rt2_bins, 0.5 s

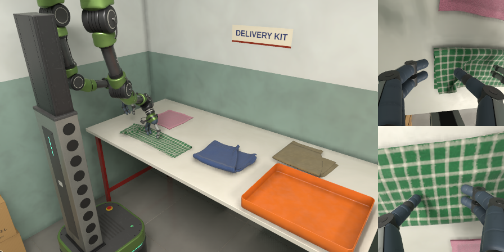R 436 -91 828, 0 0 -100, 3 100 0, 70, tips 0 -44 145, 12 42 146, -12 43 146. L 463 174 908, 9 -19 -98, 4 -98 19, 45, tips 0 31 145, 12 -30 146, -12 -30 146. Base. Camera -662 -1437 1704, 66 61 -43, 67 -74 -2

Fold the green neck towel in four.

0 127 127 124 128 128 128 113 128 128 128 128 128 128 128 128 128 128 128 128 128 128 128 166 128 128 128 128 128 128 128 128 128 128 128 128
